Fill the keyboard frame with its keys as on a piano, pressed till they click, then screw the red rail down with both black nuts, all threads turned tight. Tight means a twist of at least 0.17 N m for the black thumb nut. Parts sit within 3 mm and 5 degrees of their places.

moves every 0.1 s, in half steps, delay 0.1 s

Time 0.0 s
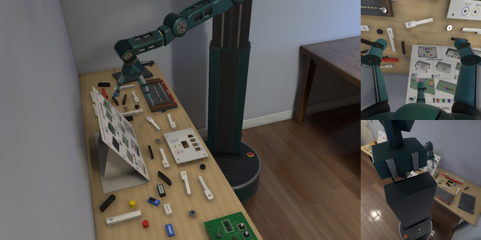C534 R444677568500600500484500401148t500416653i573542653m427542653e494608589

hold
R507506491500496500500t500506500i495497500m505497500
R518518480500490500500t500512500i490494500m510494500
R534530466502480499500i490494500m510494500
R549540451502472499500t500509500i491495500m509495500
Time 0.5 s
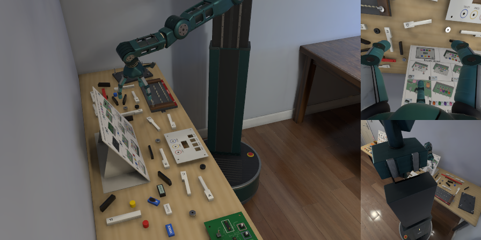C534 R447680566500600500489500401134t500424653i565538653m435538653e496610588

R565548439502466499500t500506500i491495500m509495500
R580554429502460499500t500505500i491495500m509495500
R591552425501456498500t500505500i491495500m509495500
R600550424500454500500t500507500i491495500m509495500
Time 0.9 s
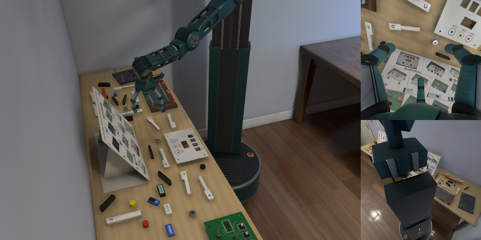C534 R461690552501600502516502401113t500433653i555532653m445532653e506621582

R607546428500454500500t500508500i491495500m510495500
R610538433500456500500t500508500i490494500m510494500
R614534440500458500500t500508500i490494500m510494500
R619528446500458500500t500508500i490494500m510494500
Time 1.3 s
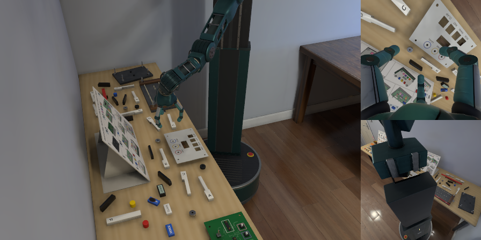C534 R484699537500600503548502412090t500442653i544526653m456525653e523634577

R625526453499458498500t500508500i490494500m510494500
R628522458499458498500t500508500i489494500m511494500
R630520465499458498500t500511500i489494500m511494500
R634518473498458499500t500512500i489493500m511493500
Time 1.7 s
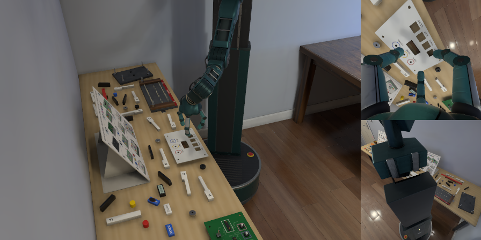C534 R511704527500600503573502431065t500452653i532519653m468519653e541643576

R638518482500458500500t500512500i490494500m510494500
R638518488501456498500t500513499i495497499m506497499
R638516495499456498500t500513499i496498499m504498499
R638514505499456498500t500504499i497498499m503499499
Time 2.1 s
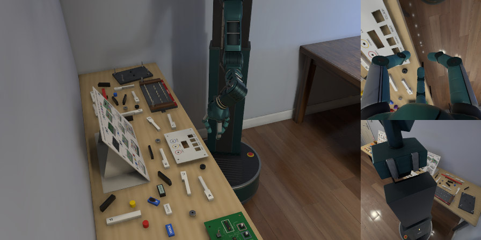C534 R540708523499600503591502458039t500467653i522513653m478513653e557650580

R636512512501454498500t500506497i488493495m512493495
R632512518501452498500t500502500i499500500m501500500
R629512523501452498500
R627510529501452496500t500501502
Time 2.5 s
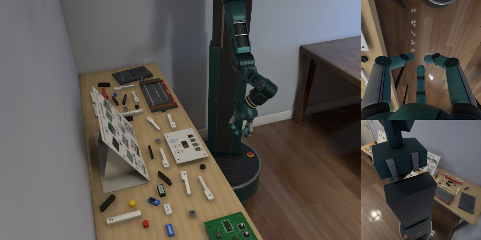C534 R569711526499600502600501492026t500474651i516509650m484509651e571655587

R626506533501450498500t500503501
R623506536501448498500t500507498i490494496m510494496
R620506539501446498500t500502500i501500500m499500500
R621504544501444498500i502501501m498501501
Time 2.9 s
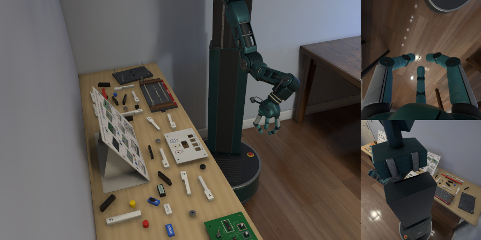C534 R596712533499600503596501529022t500478651i516509651m484509651e582658595

R624500547501442498500
R625500551501438498500
R621498556499438498500
R618498561499438498500
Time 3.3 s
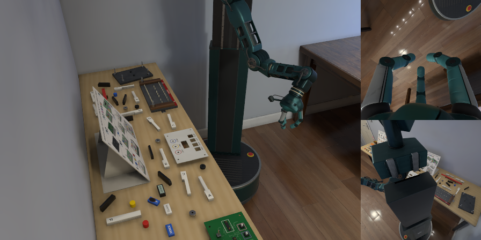C534 R622713544498600502574500567030t500477652i520512652m480512652e591659602

R604498560499444496500
R590498556499452496500
R570498546499462496500
R551498535499472498500
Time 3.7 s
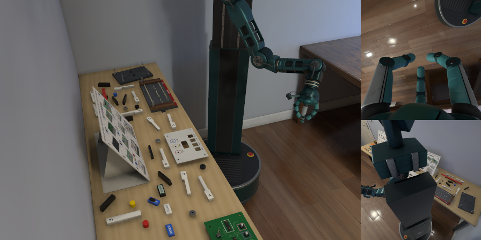C534 R644712556499600500543500590030t500477652i520512652m480512653e598659610

R529500523501484498500
hold
R502500501501498498500
hold
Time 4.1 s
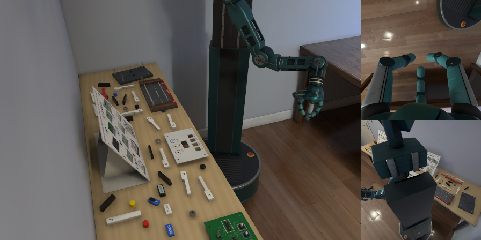C534 R649712560500600500533500594030t500477652i520512652m480512653e600659613

hold
B505500500
B518500500
B532500500
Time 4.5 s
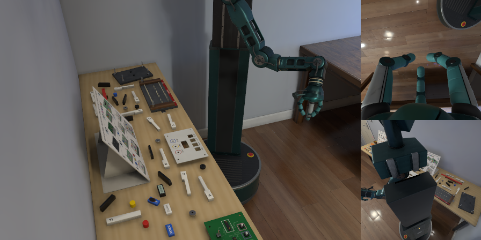C534 R649712559500600500533500595030t500477652i520512652m480512653e600659612

B537500500
B531500500
B517500500
B504500497
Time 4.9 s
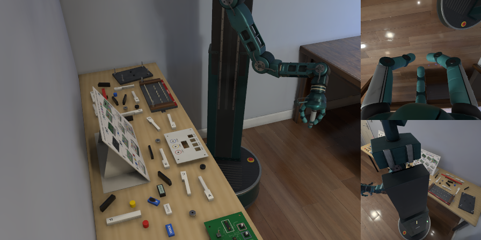C534 R646713544500600501533499594030t500477652i520512652m480512653e597660599

B499500493
B499500486
B499500480
R495504488 B500500474
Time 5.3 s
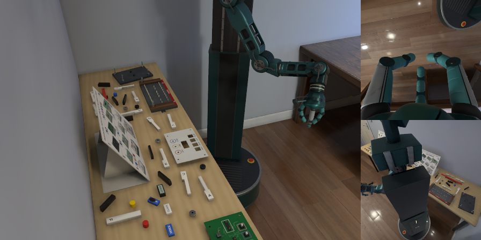C534 R644711544500600499535501594030t500477652i520512652m480512653e597659597

B500500468
B500500463
B500500458
B500500452
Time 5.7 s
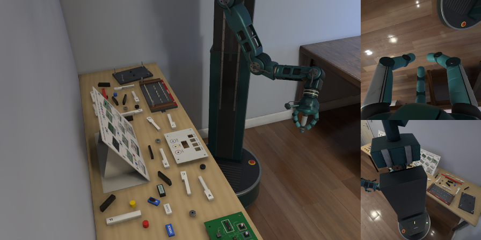C534 R634712535500600500544500590030t500477652i520512652m480512653e592660594

B500500447
B500500442
R499500498500502500500 B500500438
B500500435
